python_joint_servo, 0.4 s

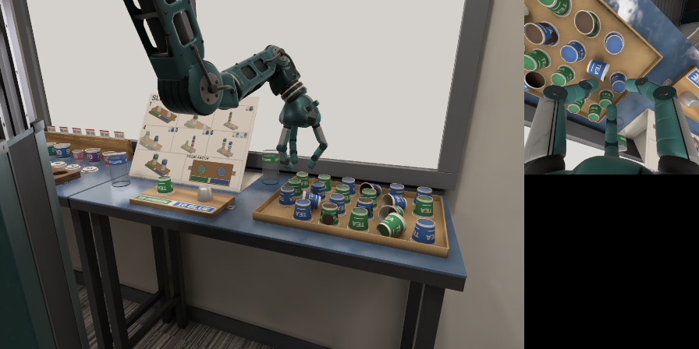R joints -37 15 91 -39 -94 -111, 441 188 130, 0 0 -100, -78 62 0, 46, tips 0 -31 152, 27 16 153, -27 15 152. Torso joints 786. Base. Camera 99 -531 356, 31 90 -31, 94 -33 -1
arm.servo_j([-0.648, 0.265, 1.592, -0.674, -1.633, -1.942])
arm.gripper.move(0.046)
arm.move_thumb(0.000, -0.031, 0.152)
arm.move_index(0.027, 0.016, 0.153)
arm.move_middle(-0.027, 0.015, 0.152)
torso.move(0.786)
base.move(0.000, 0.000, 0.000)

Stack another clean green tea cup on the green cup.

arm.servo_j([-0.653, 0.259, 1.606, -0.677, -1.640, -1.942])
arm.move_middle(-0.027, 0.016, 0.152)
base.move(0.095, 0.000, 0.001)
